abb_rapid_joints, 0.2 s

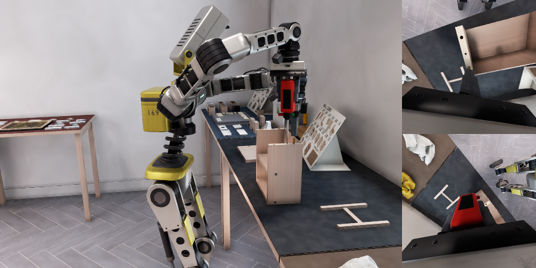R joints 136 38 -113 87 -56 100 147, 442 -209 1240, 1 0 -100, -97 23 -1, 42. L joints 97 -5 -85 61 94 -98 -127, 475 -77 1087, 0 0 -100, 24 97 0, 0. Torso joints 462. Base. Camera 380 -1414 1432, -19 95 -25, 98 18 -3
T_ROB_R: MoveAbsJ [136.3,38.2,-113.3,86.5,-56.1,99.6,147.2], vmax, fine, tool0;
T_ROB_R: g_MoveTo 41.8;
T_ROB_L: MoveAbsJ [97.4,-5.1,-84.7,60.6,94.0,-97.7,-127.3], vmax, fine, tool0;
T_ROB_L: g_MoveTo 0.0;
Set_torso [462.4];
Set_base [0.0,0.0,0.0];

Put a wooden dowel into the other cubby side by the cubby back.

T_ROB_R: MoveAbsJ [136.4,38.2,-113.2,86.5,-56.0,99.7,147.2], vmax, fine, tool0;
T_ROB_R: g_MoveTo 32.0;
T_ROB_L: MoveAbsJ [97.2,-4.9,-84.7,61.1,94.0,-97.6,-127.1], vmax, fine, tool0;
T_ROB_L: g_MoveTo 0.1;
Set_base [-0.2,0.0,0.0];
